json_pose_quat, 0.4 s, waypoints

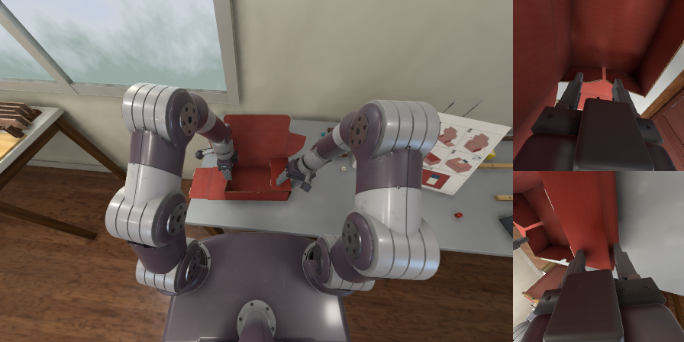R 359 -118 88, 0 41 -91, -2 -91 -41, 54. L 421 114 84, 3 0 -100, -100 1 -3, 56. Base. Head 0 57. Camera 11 -3 714, 54 0 -84, 0 -100 0
{"right": {"position": [0.359, -0.118, 0.088], "rotation": [0.209, -0.978, 0.008, 0.002], "gripper": 0.054}, "left": {"position": [0.421, 0.114, 0.084], "rotation": [0.011, -0.704, 0.710, -0.009], "gripper": 0.056}, "base": [0.000, 0.000, 0.000], "head": [0.001, 0.995]}

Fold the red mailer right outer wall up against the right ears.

{"right": {"position": [0.360, -0.118, 0.086], "rotation": [0.201, -0.980, 0.007, 0.006]}, "left": {"position": [0.419, 0.115, 0.078], "rotation": [0.005, -0.704, 0.710, -0.002]}}
